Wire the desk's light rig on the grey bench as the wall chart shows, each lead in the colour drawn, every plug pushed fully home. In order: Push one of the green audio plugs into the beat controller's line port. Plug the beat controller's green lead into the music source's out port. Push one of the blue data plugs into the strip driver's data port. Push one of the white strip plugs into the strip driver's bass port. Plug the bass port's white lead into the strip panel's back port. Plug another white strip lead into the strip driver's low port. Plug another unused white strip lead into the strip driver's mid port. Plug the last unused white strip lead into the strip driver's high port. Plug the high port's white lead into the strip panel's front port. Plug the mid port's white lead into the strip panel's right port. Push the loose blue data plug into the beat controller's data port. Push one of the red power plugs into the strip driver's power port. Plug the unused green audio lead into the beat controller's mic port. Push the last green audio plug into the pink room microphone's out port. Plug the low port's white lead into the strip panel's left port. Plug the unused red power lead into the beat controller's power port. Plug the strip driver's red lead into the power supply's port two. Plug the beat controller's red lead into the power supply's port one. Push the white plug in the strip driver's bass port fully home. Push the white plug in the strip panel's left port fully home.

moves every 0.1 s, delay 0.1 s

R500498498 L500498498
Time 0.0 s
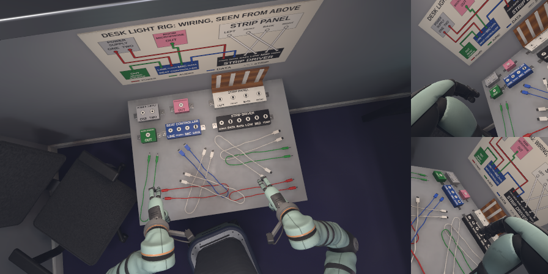C581 R551718234500600500462500592081t513490603i518589604m503590605e612722194 L466702227500600500538500408081t513510603i518411604m503410605e429696160

R500495499
R500489499
R499488498
R499492498
hold
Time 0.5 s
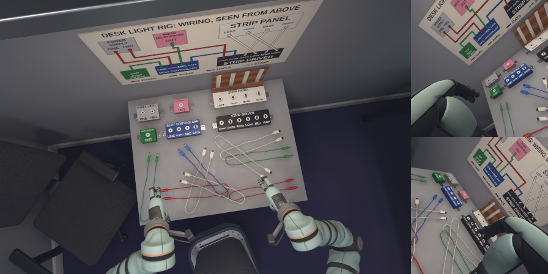C581 R551714234500600500462500593081t513490603i518589604m503590605e613719196 L467702227500600500538500407081t513510603i518411604m503410605e429696160

hold
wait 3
R499497498
R499496497
hold
hold
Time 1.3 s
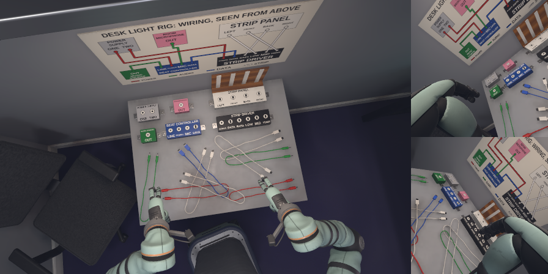C581 R551714234500600500462500593081t513490603i518589604m503590605e614717197 L467702227500600500538500407081t513510603i518411604m503410605e429696160

hold
R499500499e503498501 L499501499e498499500
R499505499e518486503 L499506499e491496499
R500512499e527479504 L499512499e487496500
R500518499e526481504 L499518499e486500501
R499522499e522486503 L499523499e486503501
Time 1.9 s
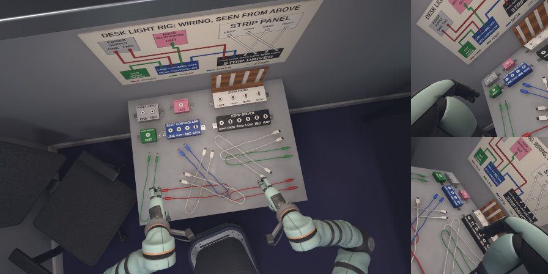C581 R550717234500600500462500593081t513490603i518589604m503590605e621712198 L466705227500600500538500407081t513510603i518411604m503410605e426695160

R499525500e517491502 L499525499500500499500e488506501
R500522499e512496502 L499521499e490507503
R500518498e508500503 L500518499e492508504
R500517498e506501504 L500518498e493509504
R500518499499500500500e505502504 L499518498e493509504
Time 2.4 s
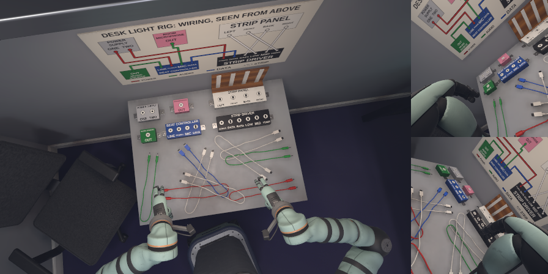C581 R550731234500600500462500593081t513490603i518589604m503590605e630708199 L466719227500600499538499408081t513510603i518411604m503410605e419698161

R499519499e504504504 L499518499e494510505
R499517499e503504503 L500518499e494509505
R500517498e503504503 L499517498499500500500e494508505
R500518498e503504502 L500518498e494509505
R500518498e502503502 L500518498500500500500e494508505
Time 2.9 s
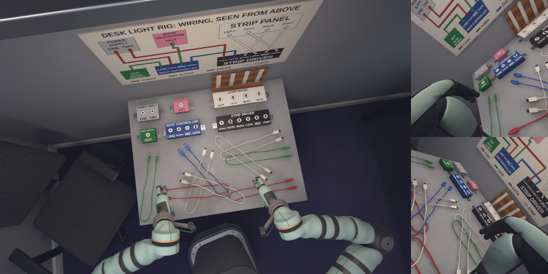C581 R550742234500600499462501593081t513490603i518589604m503590605e632709200 L466730227500600499538499408081t513510603i518411604m503410605e415703163

R500517499e502502502 L500517498e494506504
R500515498501500500500e501501501 L499515498e494504504
R500510498e501498500 L500509498e495500504
R500504497e500496499 L500503497501500500500e497495502
R500499498e500495499 L500498497e498494499
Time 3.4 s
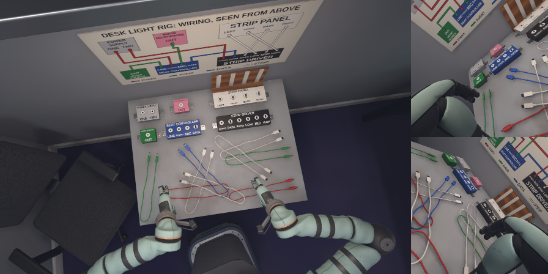C581 R550751234501600500462500593081t513490603i518589604m503590605e633709200 L466740227500600499538499408081t513510603i518411604m503410605e412705165

Re500499500 Le502496500
hold
hold
R500500500500500500500
L499500500 B501498499
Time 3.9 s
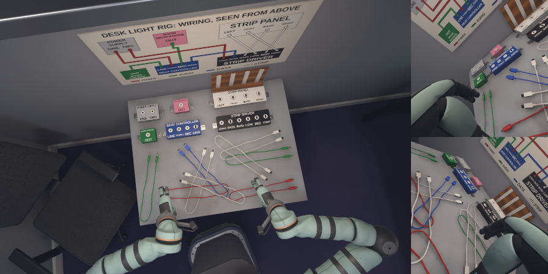C581 R551751233500600500462500593081t513490603i518589604m503590605e633707200 L467739226500600500538500408081t513510603i518411604m503410605e412702165

B506492495
B512483490
R502501502 B518473485
B524464480
B529457476
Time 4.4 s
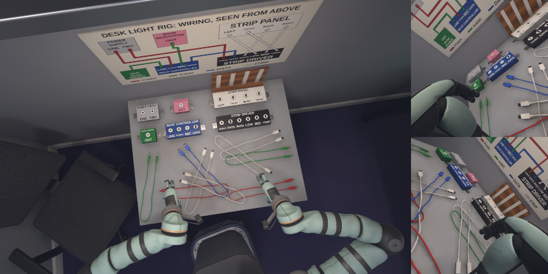C581 R558751239501600500465500594081t513490603i518589604m503590605e641707204 L474739235500600500535500406081t513510603i518411604m503410605e418703176

B532451473
B534448471
B535447470
B534447470
B533449471
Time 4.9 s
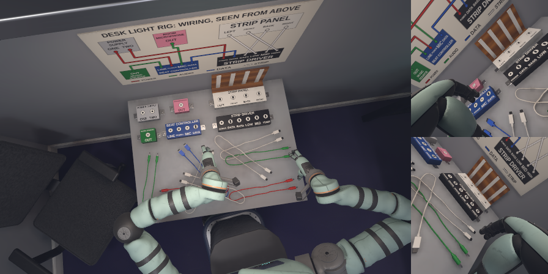C581 R591751262500600500475500597081t513490603i518589604m503590605e669707217 L507740267500600500525500403081t513510603i518411604m503410605e444702213

B531453474
B527460477
B521467481
B516476487
B510486492
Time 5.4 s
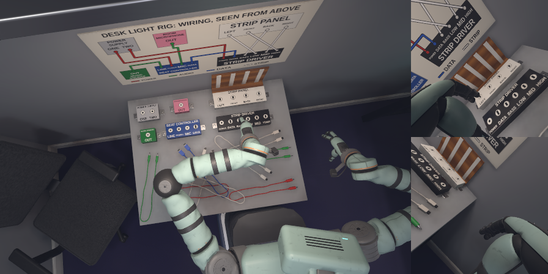C581 R622752279500600500484500599081t513490603i518589604m503590605e695707227 L539740292500600500516500401081t513510603i518411604m503410605e471702243

hold
hold
hold
hold
hold
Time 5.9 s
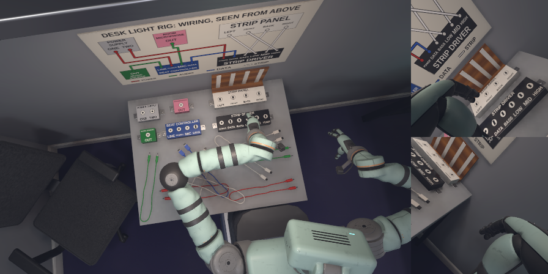C581 R626751280500600500485500599081t513490603i518589604m503590605e699707228 L543739294500600500515500401081t513510603i518411604m503410605e475702247

hold
hold
L498498498
hold
hold
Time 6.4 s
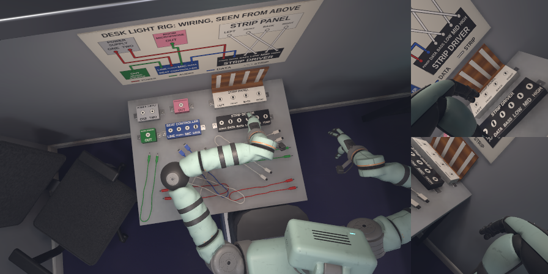C581 R626751281500600500485500599081t513490603i518589604m503590605e699707228 L543740294500600500515500401081t513510603i518411604m503410605e475702248

hold
Li499500500m500508500
Li497500500m500529494
Li496500500m501546476
Li496500500m502542464
Lm503523467
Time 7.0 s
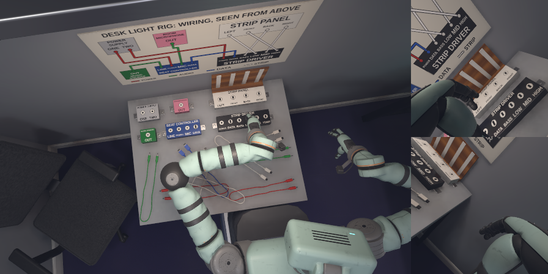C581 R626751281500600500485500599081t513490603i518589604m503590605e699707228 L543740294500600500515500401072t513510603i515411604m502440598e475702248

hold
Lm500502493
Lm500501495
R499497498500499500500 L498499498500499499500t500497501i500504501
R496493498500495500500 L495499498501495498500t500492501i500509498
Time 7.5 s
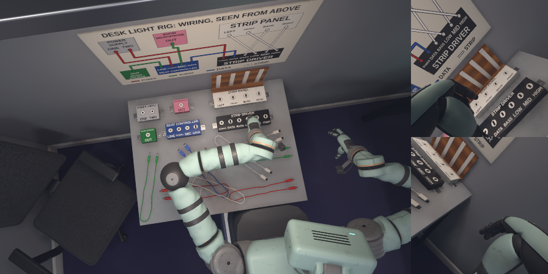C581 R626751281500600500485500599081t513490603i518589604m503590605e699707228 L543740294500600500515500401060t513511603i513412604m505463565e475702248

R492487498501491500500 L490500496501491497500t500489497i500512492
R485476496500488500500 L480503493501487495500t500489492i500510489
R479467495500485500500 L469506490502484494500t500489488i500509488
R474462494500484500500 L462508488502484494500t500490489i501510493
R472461494500484500500 L458509487502484494500t501488493i501510496
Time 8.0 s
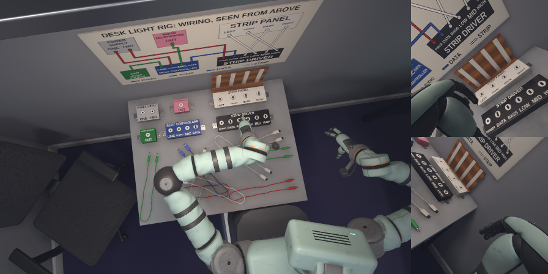C581 R620742280500600500467500595081t513490603i518589604m503590605e697707231 L535742292507600503534500406037t513496598i513429595m505464562e469701243

R472462494500483500500 L455510486503483494500t501489497i501509499
R472465494500483500500 L453511485503483495500t500491499i500505500
R473471494500484501500 L452512484503483495500t500492499i500505500
R477481495500485501500 L451513484503484496500t500498499i501504499
R485494496500490500500 L452513485504484496500t500506500i500501500
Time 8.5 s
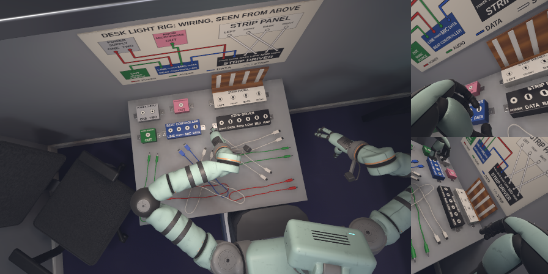C581 R605723277500600500440500580081t513490603i518589604m503590605e688706247 L510748285516598513561500421016t514481591i514441592m505464562e452703225

R493503497500494500500 L453513485504484496500t500502500i500501500
R498503499 L454514485504485497500t501497500
L454514485504485497500t500496500
L453515484505484497500t500496499i500502499
L453516484505484497500t501488495i502513494m500500498
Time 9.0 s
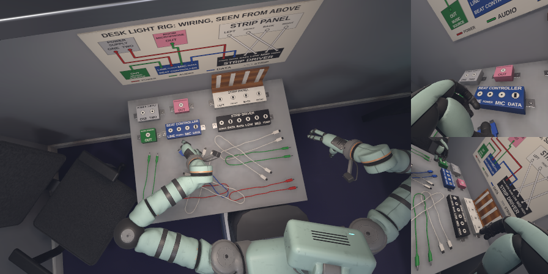C581 R601723276500600500431500572081t513490603i518589604m503590605e685708251 L484756278518595526582500443014t514480591i514443591m505464562e441703202

L454517485505485498500t500498500i500500501m500500501
L455518485506484498500t500502501i499497502m500500501
L456520485506484498500t500505502
L461519487505485499500
L475513491503490500500i500499500
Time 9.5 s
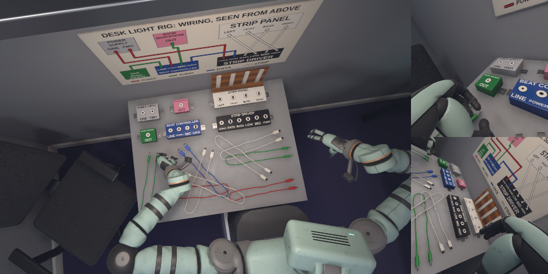C581 R601723276500600500431500573081t513490603i518589604m503590605e685708251 L458767270513591540595500470010t514477590i514445592m505464562e439700186

L488507495502494500500
L493505497502496500500
L494505497502496500500
L493505496501496500500
L492505496501496500500
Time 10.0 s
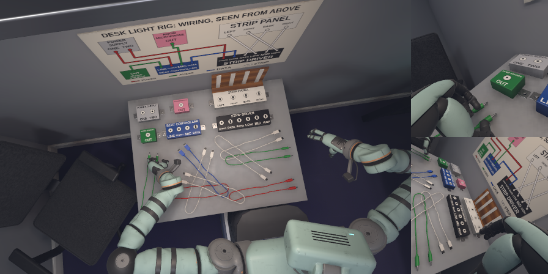C581 R601723276500600500431500573081t513490603i518589604m503590605e685708251 L449773267508588546598500482011t515478590i514444592m505464562e439700184

L493505498502497500500e499508502
L494505498502497500500e497515497
L493508496501496500500e496523495
Re498504503 L492513495501496500500e495528493
L493512496502497500500e497525495
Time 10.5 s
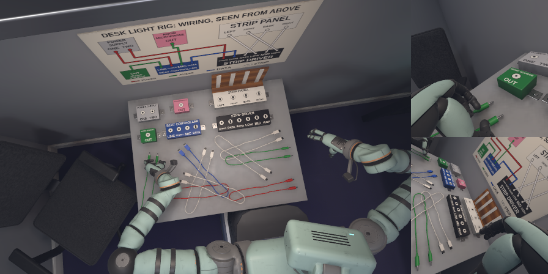C581 R601723276500600500431500573081t513490603i518589604m503590605e685708251 L445777266506587548599500489011t515478590i514444592m505464562e438706182

L496506498e498514496
hold
hold
hold
hold
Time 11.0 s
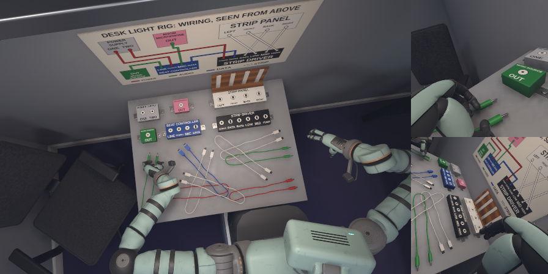C581 R601723276500600500431500573081t513490603i518589604m503590605e684709251 L443781266504586550600500492011t515478590i514444592m505464562e437711180

hold
R502499499 L501497498
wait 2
R501499499
hold
L501499499
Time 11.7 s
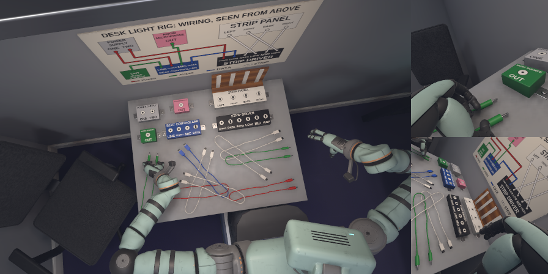C581 R601723276500600500431500573081t513490603i518589604m503590605e685709251 L443780265504586550600500492011t515478590i514444592m505464562e437711180

L502503502
L504508506
L503511506
L502511505500501500500
L502508503500501501500
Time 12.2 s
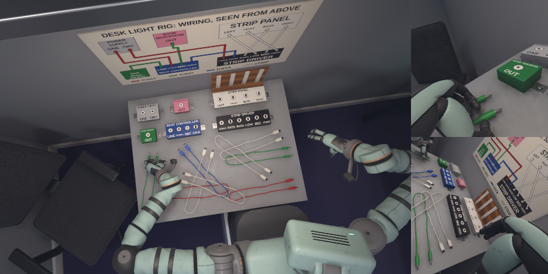C581 R601723276500600500431500573081t513490603i518589604m503590605e685709251 L444785268505587550600500491011t515478590i514444592m505464562e437718182

L502504500
L501501499
hold
hold
Lt500498500i500502500
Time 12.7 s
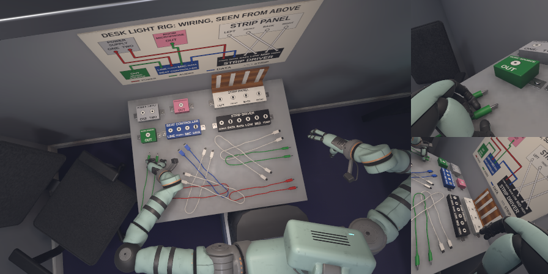C581 R601723276500600500431500573081t513490603i518589604m503590605e685709251 L445787269504587550600501491011t515478590i514444592m505464562e437722182

Lt500495500i500505500
hold
Li501505500
Li501505500
Lt500499500i501505500
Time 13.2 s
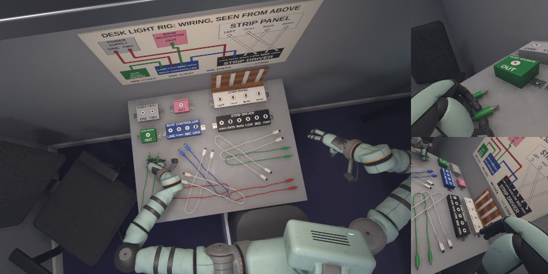C581 R601723276500600500431500573081t513490603i518589604m503590605e685709251 L445787269504587550600500491004t515473590i515449592m505464562e437722182

Lt500498500i500505500
Lt500502500i500501499
Lt500498499i500503498m500500499
Lt501494497i502506496m500500497
Lt501491495i502509495
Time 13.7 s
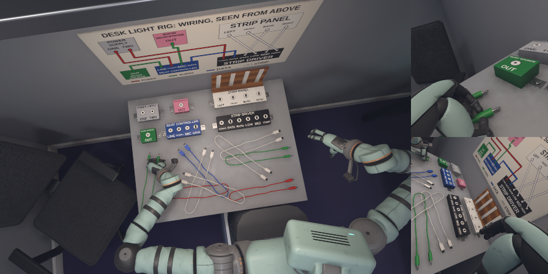C581 R601723276500600500431500573081t513490603i518589604m503590605e685709251 L445787269504587550600500491002t514473590i515453591m505464562e437722182

Lm500500497
Lt501490496i501509495m500500497
hold
Lm500500497
hold
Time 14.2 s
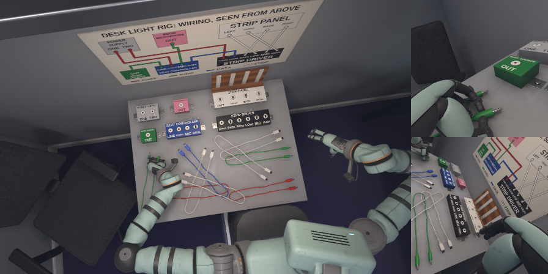C581 R601723276500600500431500573081t513490603i518589604m503590605e685709251 L445787269504587550600500491001t515472590i519454592m505464557e437722182

hold
R491501502498499502500 L501491499t502490495m500500498
R479503505496497505500 L501484499499501499500t502486492i499513492
R466507509495497506500 L500478502495505500500t503484490i500515490m500499498
R456510512494497506500 L501474505491510501500t503483490i501516489
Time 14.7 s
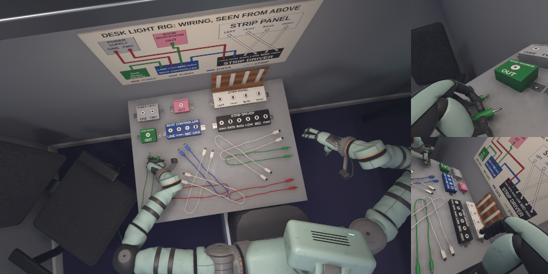C581 R595724278496600496429500571081t513490603i518589604m503590605e681711255 L445783269506587548599500489001t515472590i518454592m505464554e437719182

R452511513495497505500e457520531 L502475508489513502500m500499499
R451511513496497505500e456522527 L502477510489514503500t503483490
R451512512496497506500e457521521 L503480512489515503500
R452513512496498506500e457521517 L505482514489514504500
R453513512496498505500e457521513 L506483515489514505500
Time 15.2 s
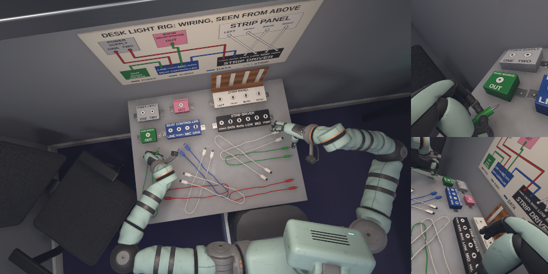C581 R567731286488598485425501566081t513490603i518589604m503590605e659720270 L446771274510596527594500465000t516471590i516454592m505462553e437712185

R453515512496498505500 L506484517489514505500
R453516512496498505500 L506485518490514505500
R454517512496498505500 L507487517491514506500
R455518512496498506500 L508488518491514507500
R456521512496498506500 L508488518491514508500
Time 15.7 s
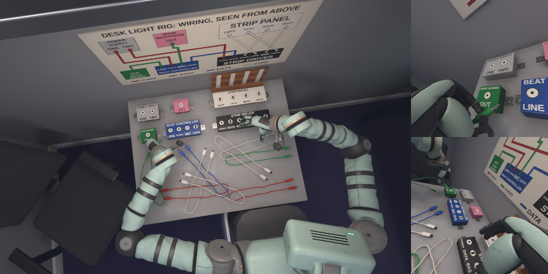C581 R541740292481595474422501563081t513490603i518589604m503590605e635729275 L449764283504600505581500441000t516471590i516454592m505462553e438719195

R458526512496498505500 L508489518492514508500
R462528510496498505500 L508490518492514508500
R475526506497499504500 L508491517493514509500
R488521503499500503500 L508491517493514510500
R497511501500500502500 L509492516494514510500
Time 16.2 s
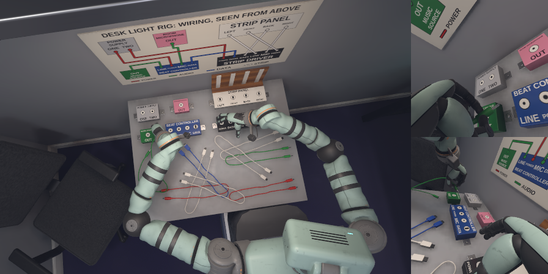C581 R521755298476591466420501559081t513490603i518589604m503590605e616738272 L452760293487599490562500422000t516471590i516454592m505462553e442724209

L509492515494514510500
R501499499 L508494514495514510500
L507495514496513511500
L507496512496513511500
L507496511496514511500
